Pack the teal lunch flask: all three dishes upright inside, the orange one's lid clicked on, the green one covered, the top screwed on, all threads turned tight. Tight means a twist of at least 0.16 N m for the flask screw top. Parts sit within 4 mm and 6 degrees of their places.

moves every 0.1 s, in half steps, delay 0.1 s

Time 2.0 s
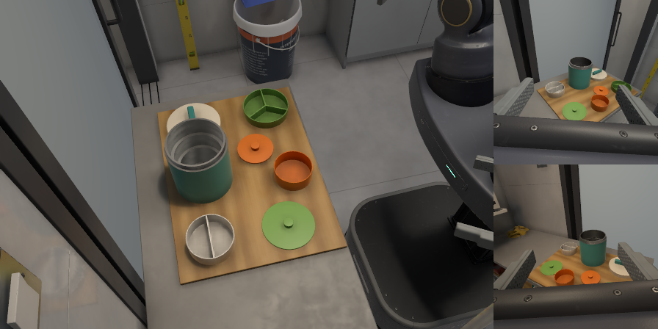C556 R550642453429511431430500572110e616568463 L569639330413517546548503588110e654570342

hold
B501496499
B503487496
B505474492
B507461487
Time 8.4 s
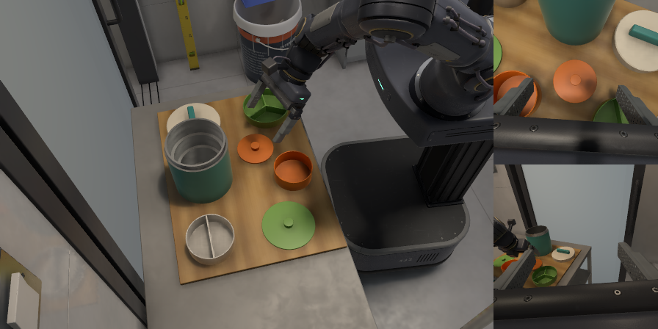C556 R536643522420511441441500580110e603568524 L501703417451583474453500588110e548597382

L483546489500500500460
L479564486500500500460
L477566486
L482558489500500500460
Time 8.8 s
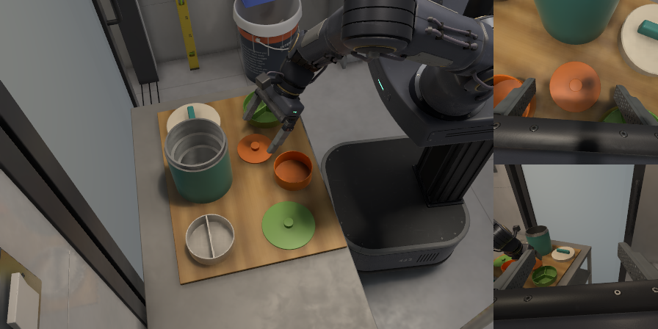C556 R536643522420511441441500581110e603568524 L496715415451583474453500588090e540607382

L488544492500500500460
L497524496500500500466
hold
L502498500
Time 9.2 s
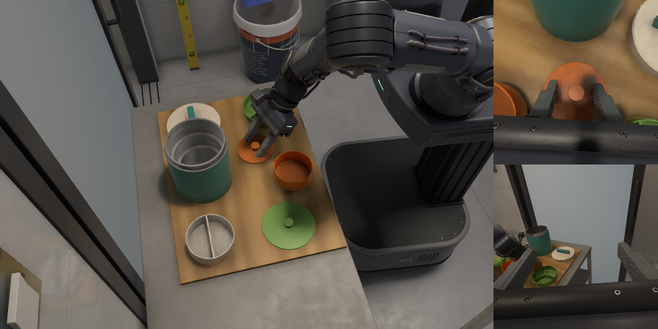C556 R536642522420511441441500580110e603568524 L494721414451583473453500588042e537612382

hold
L502498500500500500460
L502498500500500500460
L502498500500500502472
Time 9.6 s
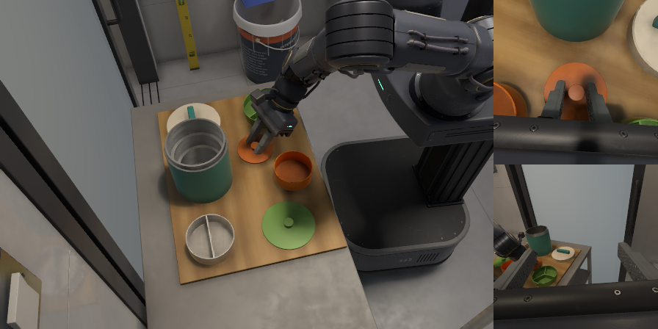C556 R536642522420511441441500580110e603568524 L494721414451583473453500588021e537612382

hold
L502492500500498500500
L507460494500494500500
L518426490500488500500
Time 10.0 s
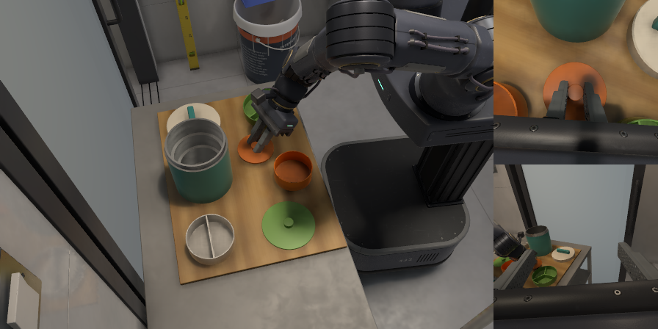C556 R535643522420511441441500580110e603568524 L495718413451583473451500587020e539609382

L548424476500480500500
L574442461500478500500e555448479
L581474455500480500500
L575496458500482498500
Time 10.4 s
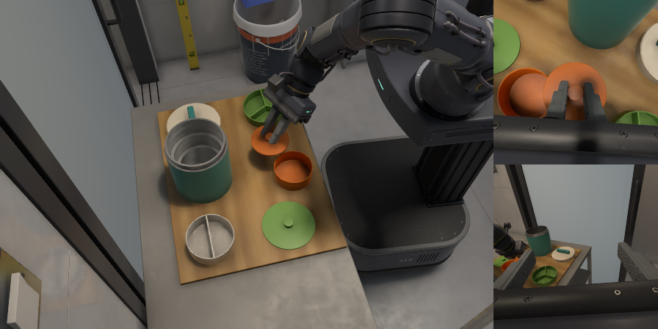C556 R536643523420511441441500580110e603568524 L506706408455583467440500580020e547599379

L544504477
L516502491500496500500
L504500499
hold
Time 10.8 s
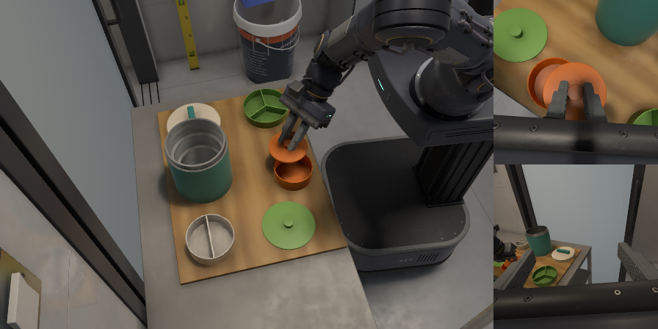C556 R536642522420511441441500580110e603568524 L513706403457583464435500576020e551597377

L504500497
L507502476
L513504454
L515510454
L512518469
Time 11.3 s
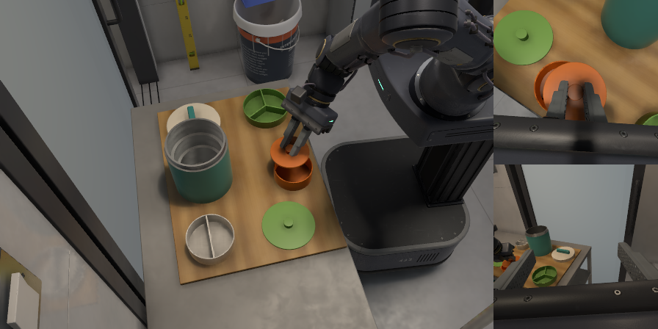C556 R536643522420511441441500580110e603568524 L515707399457583464435500576020e554596374

L505524485
L501528496
L500526500
L502522500
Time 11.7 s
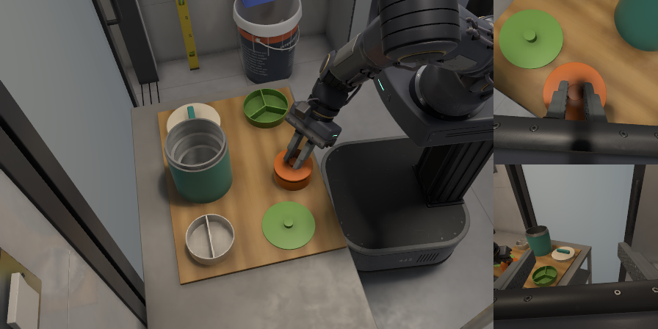C556 R536642522420511441441500580110e603568524 L516712394457583464435500576020e552600371

L502526500
L502530498502500498500
L502530498
L502528498
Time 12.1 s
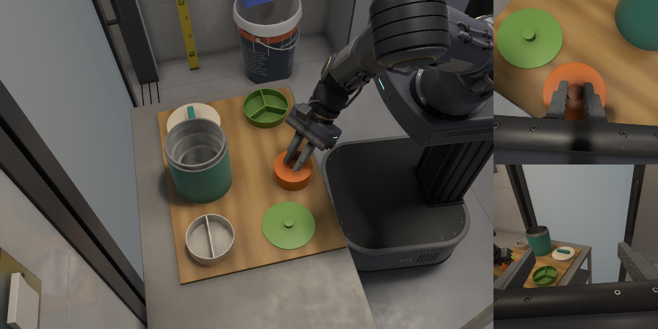C556 R536642523420511441441500580110e603568524 L516713394456581463435500576020e550602372

L502514500
L502502500
L504498499
hold
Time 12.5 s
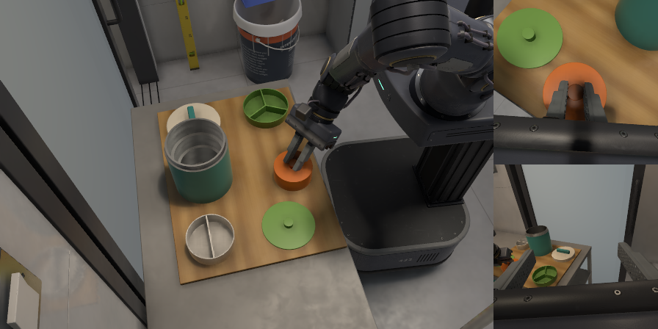C556 R536643522420511441441500581110e603569524 L516713394457582463435500576020e551601372

hold
hold
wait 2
L500500502500500500516
hold
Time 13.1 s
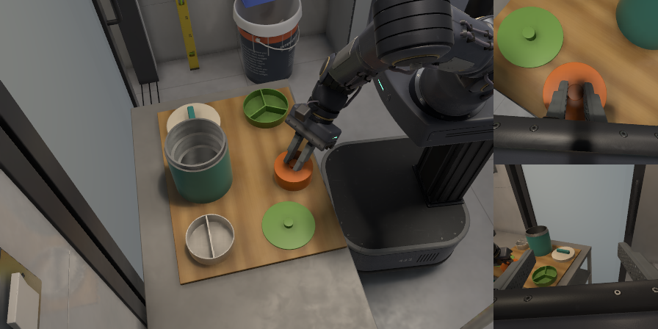C556 R536642522420511441441500580110e603568524 L516713394457583464435500576019e551600372

hold
L502498500
hold
hold
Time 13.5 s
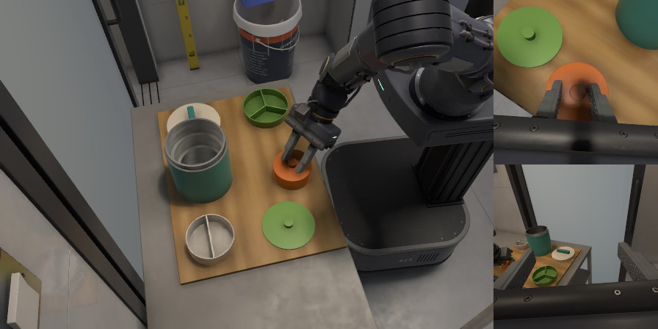C556 R536642522420511441441500580110e603568524 L516713394457583464435500576035e551600372

L502498500505500493500
L504492499514500481500
L504490499523500473500
L504494501527500470500
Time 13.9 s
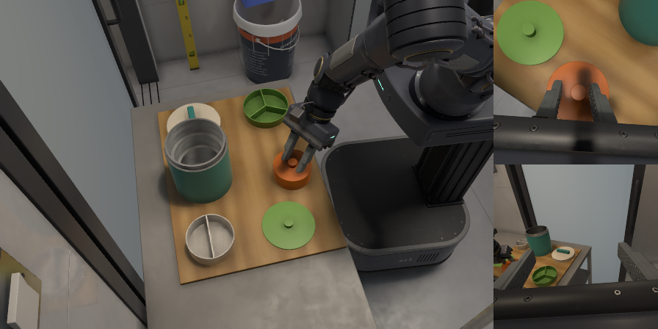C556 R536642522420511441441500580110e603568524 L516712394465589470435501576035e554598371

L503498504529500470500e531496471
L503500504527500470500
L504502501525500471500
L505504503527500470500
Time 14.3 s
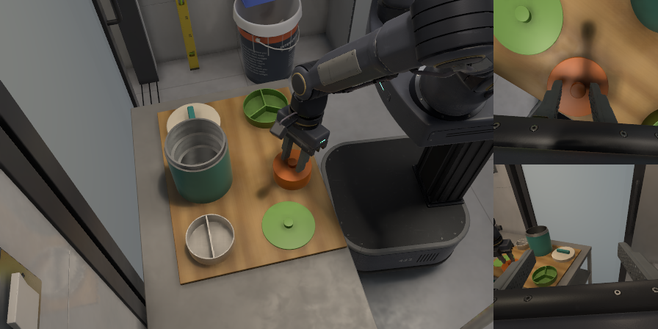C556 R536642522420511441441500580110e603568524 L516712395487598488435500576035e561596365

L505502505522500477500
L505500503512502487500
hold
hold
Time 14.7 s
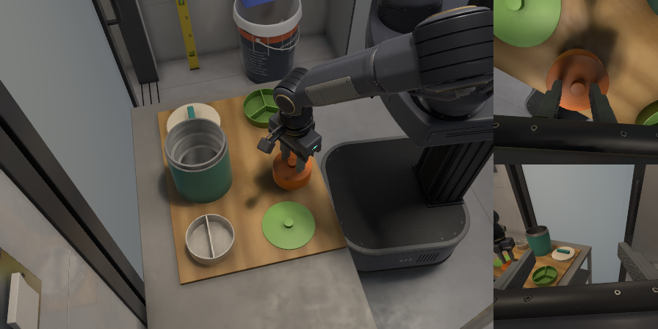C556 R536642522420511441441500580110e603568524 L517712395500600500436500577035e562601359

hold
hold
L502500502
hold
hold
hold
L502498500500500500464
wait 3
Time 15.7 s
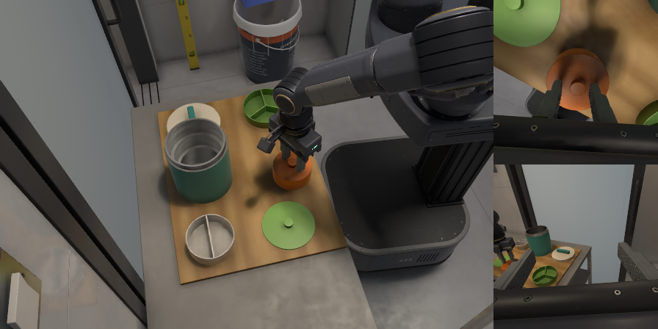C556 R536642522420511441441500580110e603568524 L517712395500600500436500577035e562601359

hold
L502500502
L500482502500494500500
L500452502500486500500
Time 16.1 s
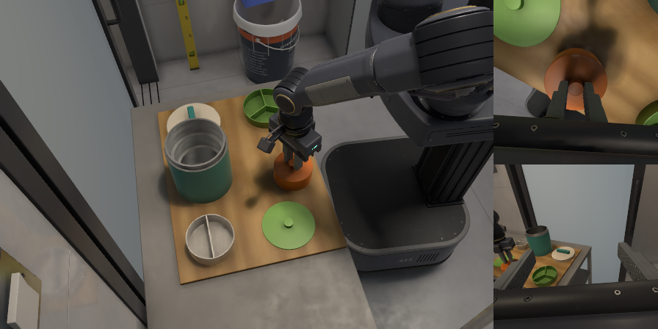C556 R536642522420511441441500580110e603568524 L517711395500600500435500576020e563600360

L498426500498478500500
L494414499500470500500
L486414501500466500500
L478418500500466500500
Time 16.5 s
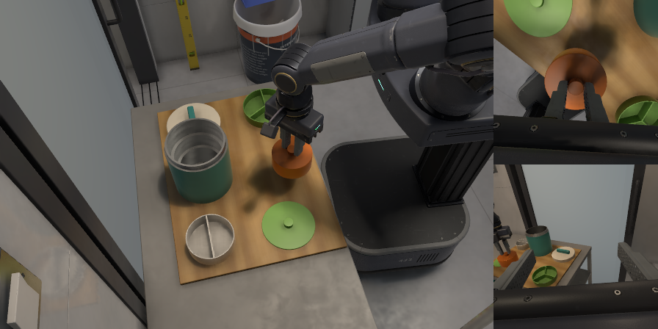C556 R536642522420511441441500581110e603568524 L516696395500600500422500563022e569593362

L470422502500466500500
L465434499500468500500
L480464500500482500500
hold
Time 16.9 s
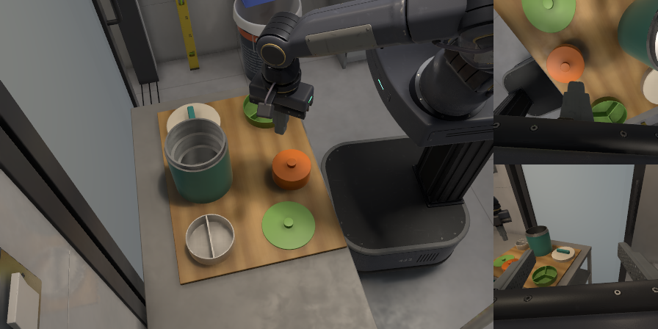C556 R536642522420511441441500580110e603568524 L509681395500600500410500543000e573588366

L502500500
hold
hold
L502498502500500500536
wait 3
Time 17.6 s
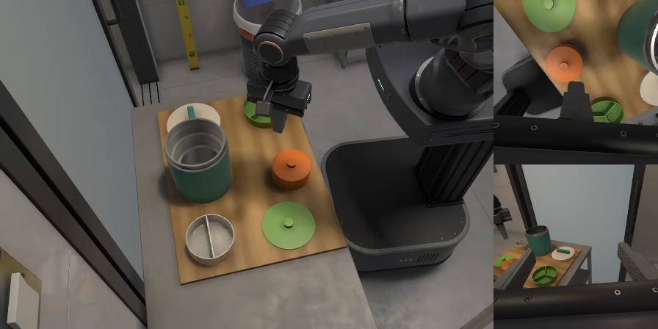C556 R536642522420511441441500580110e603568524 L509681396500600500410500543000e573588366

hold
hold
hold
hold
L508514498
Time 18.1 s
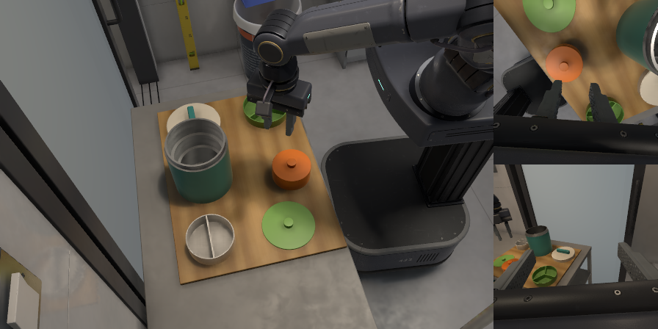C556 R536642522420511441441500580110e603568524 L509681396500600500410500543036e573588366

L516542501
L525568501
L529582500
L529584500
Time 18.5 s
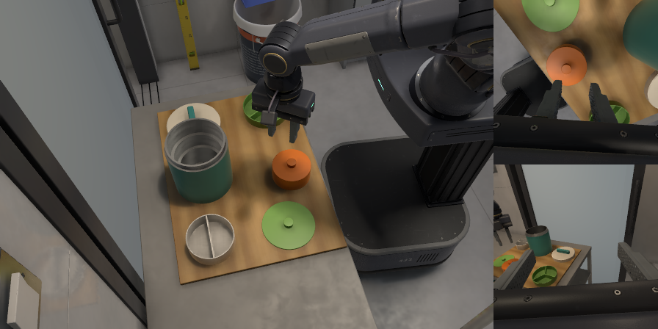C556 R536642522420511441441500580110e603568524 L512690396500600500410500543036e571590365

L523586502
L516578501
L508558500
L504538501
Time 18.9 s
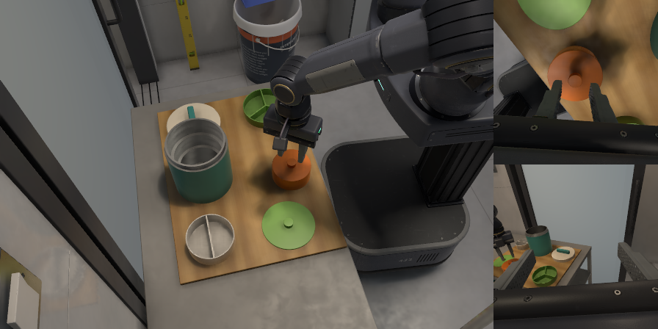C556 R536642522420511441441500580110e603568524 L516708396500600500410500543036e563596364

hold
hold
hold
hold
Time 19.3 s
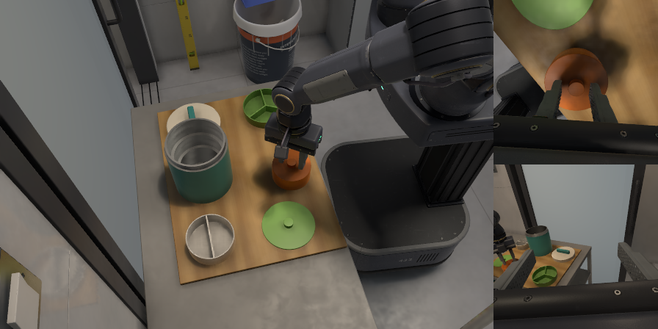C556 R536642522420511441441500580110e603568524 L516713396500600500410500543036e561598363

hold
L500498498
hold
hold
hold
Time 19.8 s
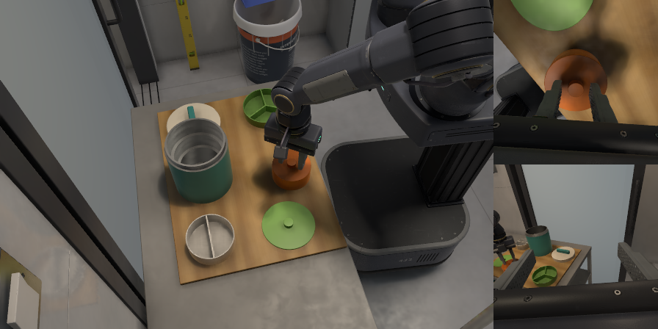C556 R536642522420511441441500580110e603568524 L516713395500600500410500543036e561598363

L502498502500500500464
hold
hold
hold
L502500500
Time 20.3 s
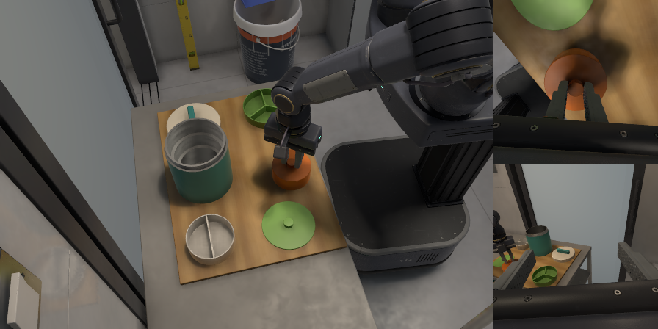C556 R536642522420511441441500580110e603568524 L516712396500600500410500543020e561598363

hold
L502478500500496500500
L500442500500490500500
L494410501500482500500
L486392501500476500500
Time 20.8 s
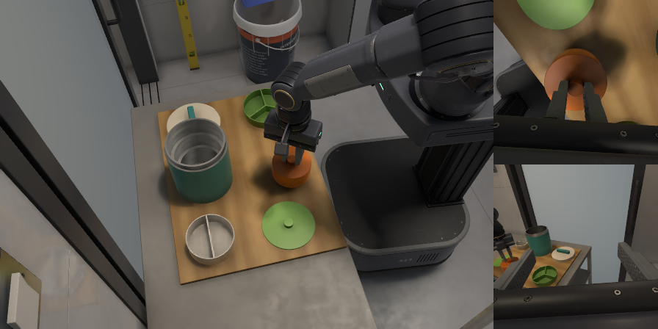C556 R535642522420511441441500580110e603568524 L516707395500600500408500539020e564595364

L471390500500472500500
L457392499500470500500
L441406500500472500500e498494511
L422418499500472500500
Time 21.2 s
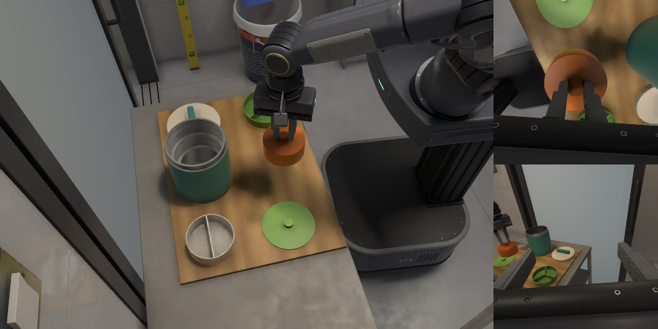C556 R536642522420511441441500581110e603568524 L510685395500600500402500521020e572587368

L408440498500472500500
L395456497500470500500
L391476498500470500500
L385490499498472502500
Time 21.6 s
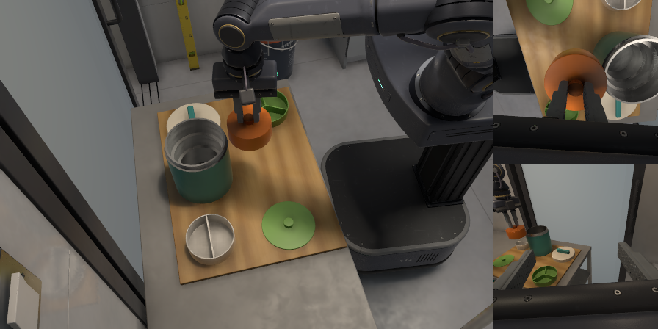C556 R536642522420511441441500581110e603568524 L488670395501600501400501497020e557594372

L393500497498474502500
L410506498498478502500
L440506498498486502500
L473502497
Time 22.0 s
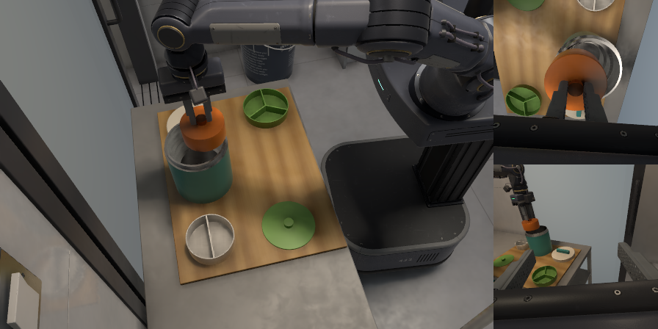C556 R535643522420511441441500581110e603568524 L469670395501600500402501481020e544603378

L496498499500500502500
hold
hold
hold
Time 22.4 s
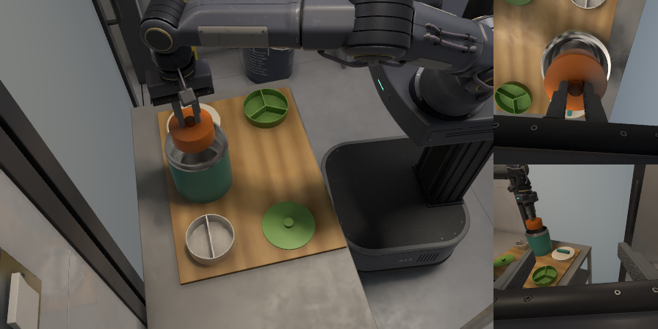C556 R536642522420511441441500581110e603568524 L465671395500600500402500478020e542606380

L502526500
L502554502
L502574502
L502578500
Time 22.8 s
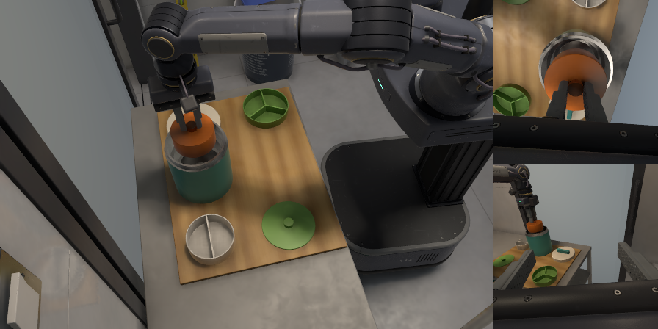C556 R536642522420511441441500580110e603568524 L465676395500600500402500478020e541607379

L502576500
L502562500
L504548499
L504536499
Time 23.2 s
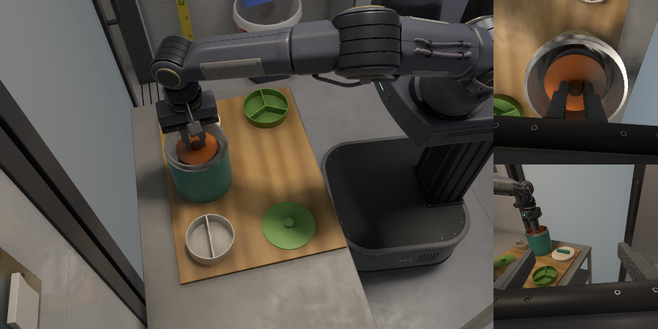C556 R536642522420511441441500580110e603568524 L465692395500600500402500478020e538613377

L502532502
L500536502
L500540500
L502538500
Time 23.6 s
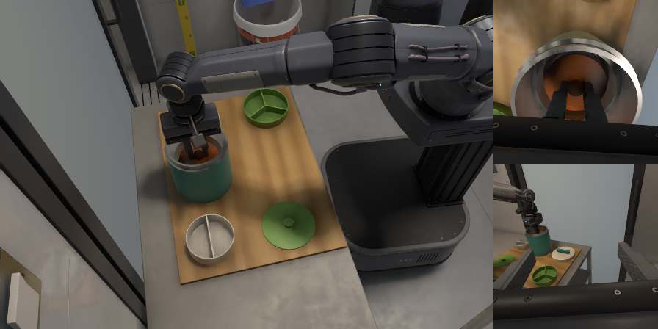C556 R536642522420511441441500580110e603568524 L465701395500600500402500479020e537616377

L502530500
L504526499
L502514500
hold
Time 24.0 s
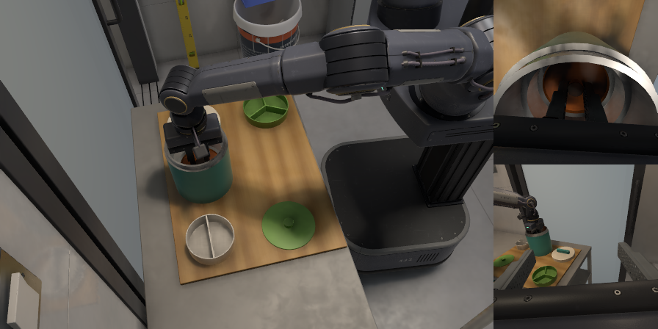C556 R536642522420511441441500580110e603568524 L465709395500600500402500478020e535620376

hold
hold
L502498500500500500512
hold
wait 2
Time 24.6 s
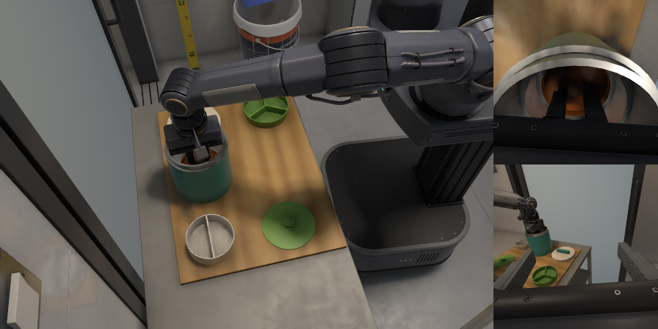C556 R536642522420511441441500580110e603568524 L465709395500600500402500478024e535620376

hold
hold
L502478500
L502442498
L504410489
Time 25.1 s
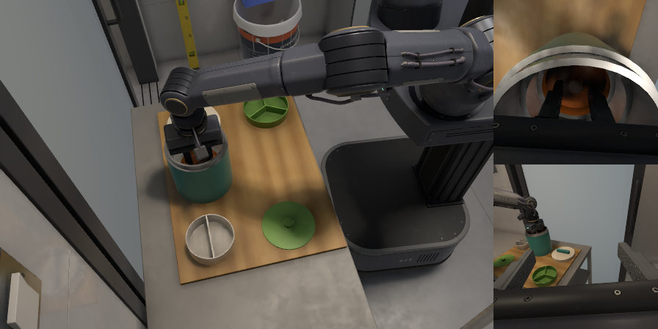C556 R536643522420511441441500580110e603568524 L465707395500600500402500478032e536619376

L507398474
L508406451
L511428424
L515458401
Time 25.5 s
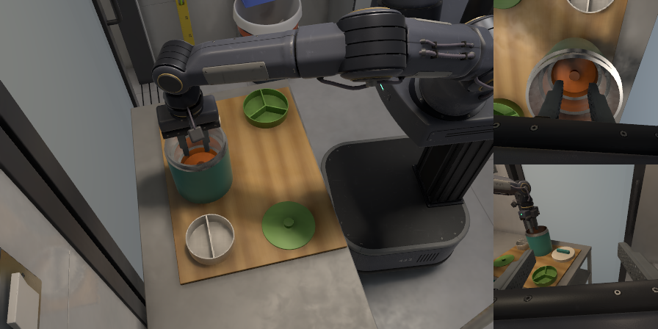C556 R536642522420511441441500580110e603568524 L466688389500600500402500478032e541611375

L515488395
L515516395
L515544401
L511570422
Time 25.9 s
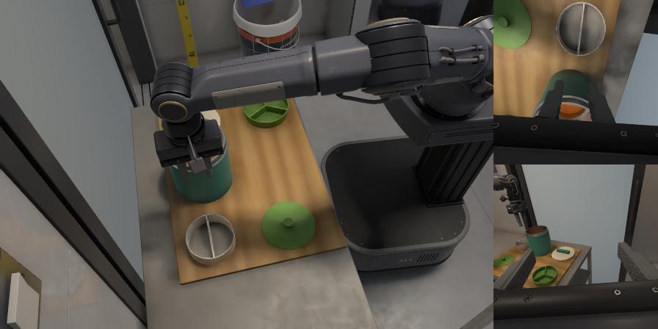C556 R536642522420511441441500580110e603568524 L469684367500600500402500478032e546611367

L509590443
L506592468
L505584485
L503556495
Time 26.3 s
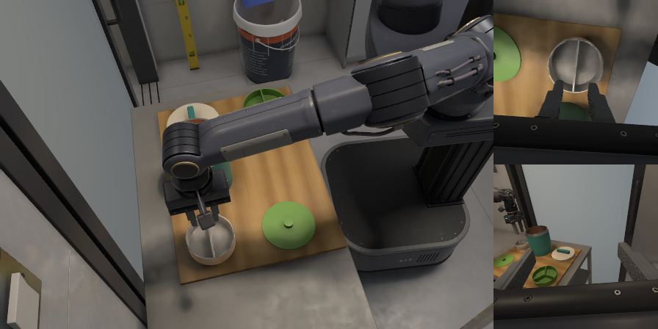C556 R536642522420511441441500580110e603568524 L470704354500600500402500479032e544623360

L502522500
hold
hold
L500498502
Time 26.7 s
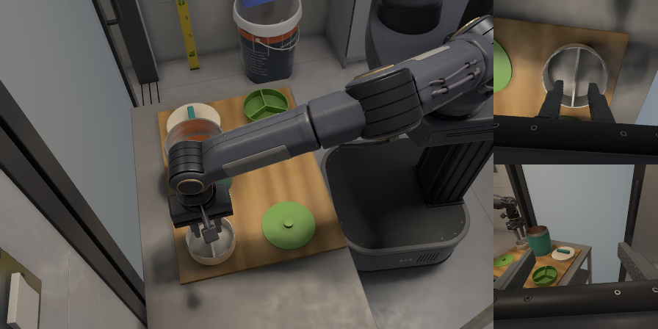C556 R536642522420511441441500580110e603568524 L470709354500600500402500478032e544624360

hold
hold
L500498502
hold
L502498502
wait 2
L502520502
L505540503500502500500
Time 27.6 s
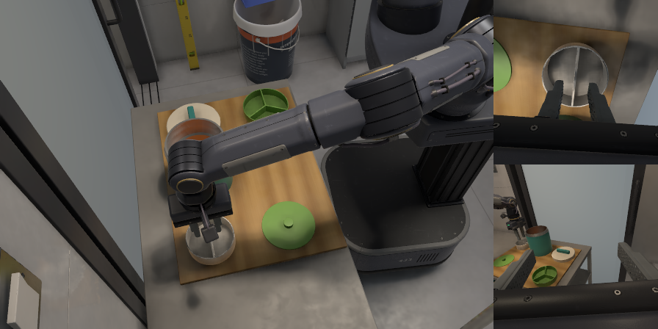C556 R536642522420511441441500580110e603568524 L470709354500600500402500478032e544624360

L505546503500504500500
L502534502
L502520502
hold
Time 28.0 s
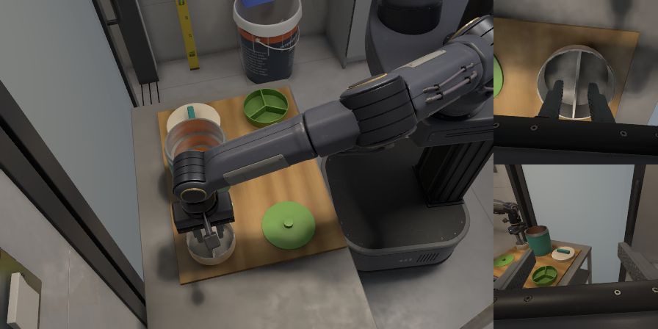C556 R536642522420511441441500580110e603568524 L471718354500600500402500480032e543628359

hold
hold
hold
L502498500500500500468
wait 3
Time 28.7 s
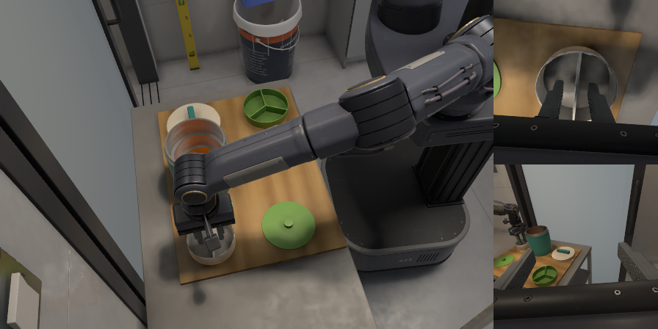C556 R536642522420511441441500580110e603568524 L471719354500600500402500480021e543629359

hold
hold
L502492502500502500500
L500462502500510500500
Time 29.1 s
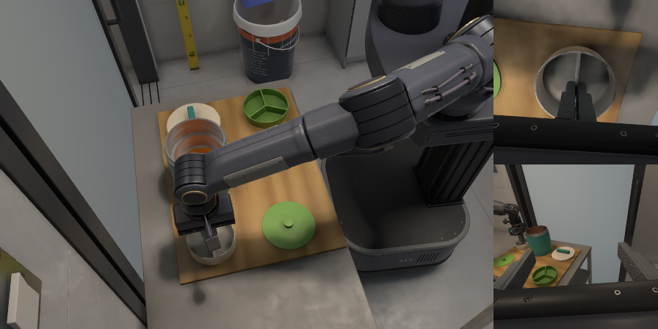C556 R536642522420511441441500580110e603568524 L471719354500600500402500480002e543629359

L500430502500520500500
L501408506500530500500
L502406510500536500500
L499404515500538500500
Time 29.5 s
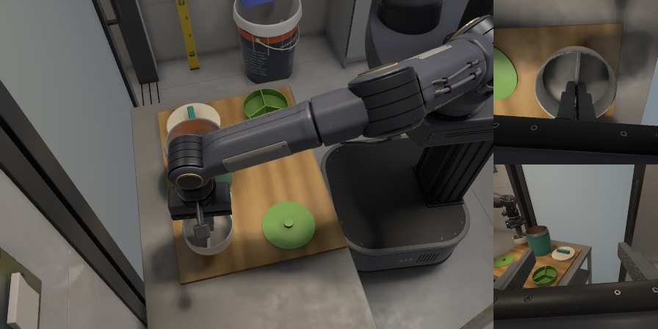C556 R536642522420511441441500580110e603568524 L471701355500600500400500501002e546620360

L500408518500538500500
L498412529500538500500
L496412540500538500500
L494426552500536500500
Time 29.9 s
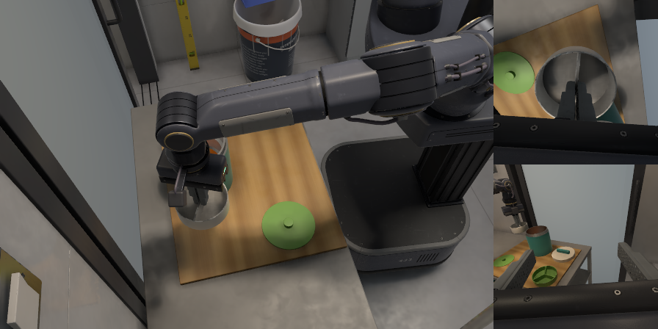C556 R536642522420511441441500580110e603568524 L470685360500600500403500526002e547615362

L493438567500538500500
L492458579500540500500
L490478590500540500500
L490494594500538500500
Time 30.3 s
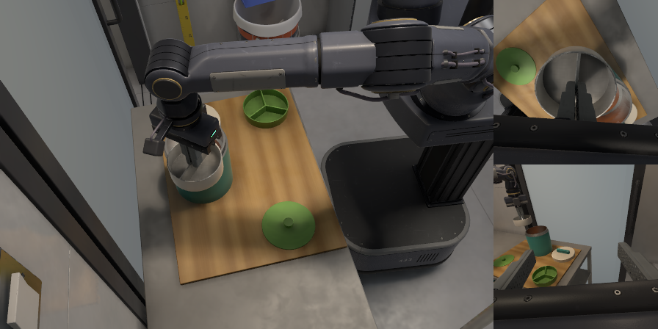C556 R536642522420511441441500581110e603568524 L468673375500600500415500552002e546610368

L490502592500536500500
L491514577502530500500
L492524563502526500500
L496518531500514502500
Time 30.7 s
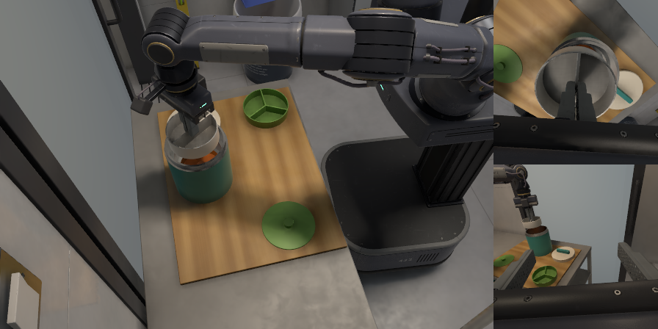C556 R536642522420511441441500580110e603568524 L465675393501600500430500572002e542610374

L502504510500504502500
hold
hold
hold
